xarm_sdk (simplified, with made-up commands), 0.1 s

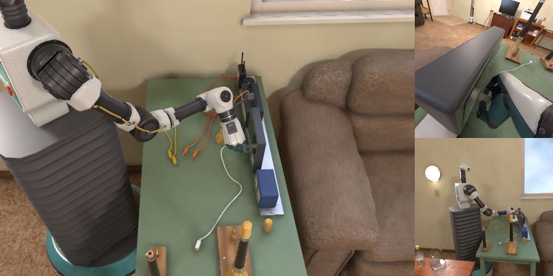R 504 -414 800, 30 -23 -93, -56 -83 2, 6, tips 17 32 107, 18 62 108, 7 45 63, -10 42 56, -22 42 51. Base. Camera -209 -996 1922, 43 48 -76, 76 -65 1
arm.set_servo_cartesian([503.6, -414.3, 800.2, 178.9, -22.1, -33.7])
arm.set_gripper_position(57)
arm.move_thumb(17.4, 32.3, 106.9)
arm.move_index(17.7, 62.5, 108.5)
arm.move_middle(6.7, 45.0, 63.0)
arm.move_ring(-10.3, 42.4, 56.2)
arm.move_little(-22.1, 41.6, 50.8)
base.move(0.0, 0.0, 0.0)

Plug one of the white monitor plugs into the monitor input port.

arm.set_servo_cartesian([508.2, -417.5, 801.8, 179.5, -22.2, -34.4])
arm.set_gripper_position(0)
arm.move_thumb(21.8, 60.8, 85.7)
arm.move_index(24.9, 33.4, 86.1)
arm.move_middle(6.6, 44.9, 63.4)
arm.move_ring(-10.5, 42.9, 57.0)
arm.move_little(-21.7, 41.6, 50.7)
base.move(-0.1, 0.1, 0.0)
